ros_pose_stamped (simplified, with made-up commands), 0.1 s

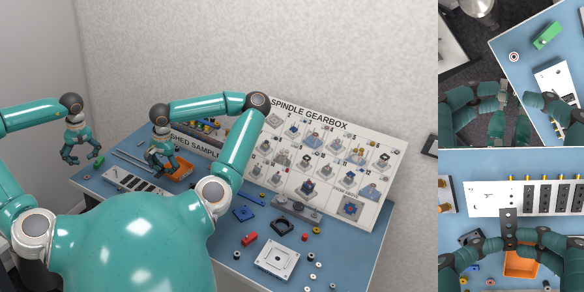R 356 -146 113, 1 -1 -100, 75 67 0, 14, tips 0 -17 130, 12 14 131, -12 14 131. L 478 110 114, 0 0 -100, 18 -98 0, 26, tips 0 22 129, 12 -21 131, -12 -21 131. Base. Camera -625 52 1014, 73 -30 -62, -33 -94 7
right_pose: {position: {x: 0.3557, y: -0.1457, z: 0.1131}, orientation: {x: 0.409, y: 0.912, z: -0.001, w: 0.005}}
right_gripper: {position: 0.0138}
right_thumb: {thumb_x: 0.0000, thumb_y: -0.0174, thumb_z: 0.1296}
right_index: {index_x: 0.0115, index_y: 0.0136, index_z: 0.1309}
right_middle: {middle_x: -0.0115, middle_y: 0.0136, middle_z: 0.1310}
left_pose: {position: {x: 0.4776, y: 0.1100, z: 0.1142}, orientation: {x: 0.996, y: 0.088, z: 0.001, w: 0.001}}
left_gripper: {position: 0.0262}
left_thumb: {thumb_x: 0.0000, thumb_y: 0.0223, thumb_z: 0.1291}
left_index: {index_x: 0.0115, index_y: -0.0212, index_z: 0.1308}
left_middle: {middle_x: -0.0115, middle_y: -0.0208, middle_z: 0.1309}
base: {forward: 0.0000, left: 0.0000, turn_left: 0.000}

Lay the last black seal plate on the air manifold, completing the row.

right_pose: {position: {x: 0.3429, y: -0.1276, z: 0.0861}, orientation: {x: 0.422, y: 0.907, z: 0.002, w: 0.000}}
right_gripper: {position: 0.0000}
right_thumb: {thumb_x: 0.0000, thumb_y: -0.0133, thumb_z: 0.1274}
right_index: {index_x: 0.0115, index_y: 0.0099, index_z: 0.1293}
right_middle: {middle_x: -0.0115, middle_y: 0.0104, middle_z: 0.1294}
left_pose: {position: {x: 0.4775, y: 0.1099, z: 0.1144}, orientation: {x: 0.996, y: 0.088, z: 0.001, w: 0.001}}
left_gripper: {position: 0.0264}
left_thumb: {thumb_x: 0.0000, thumb_y: 0.0224, thumb_z: 0.1292}
left_index: {index_x: 0.0115, index_y: -0.0218, index_z: 0.1307}
left_middle: {middle_x: -0.0115, middle_y: -0.0209, middle_z: 0.1309}
base: {forward: 0.0000, left: 0.0001, turn_left: 0.000}
